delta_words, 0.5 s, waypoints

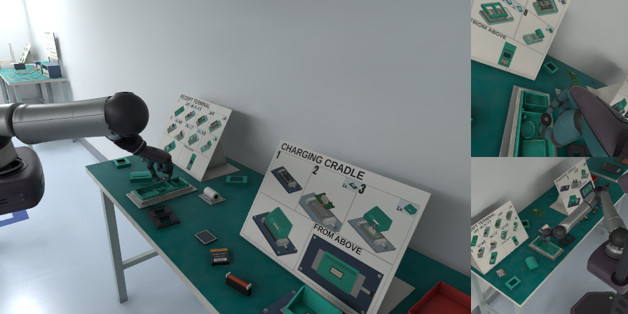R -254 515 1100, 10 99 7, 97 -11 23, 13, tips 15 26 124, 15 64 125, 6 45 63, -10 42 56, -22 42 51. Base. Camera 583, 0 37 93, 100 0 0

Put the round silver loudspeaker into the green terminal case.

R left 20 down 18 away 11 tipnear 4 tipleft 4 close 13t501509498i501491498m500500500r500500500l500500500 B500500500
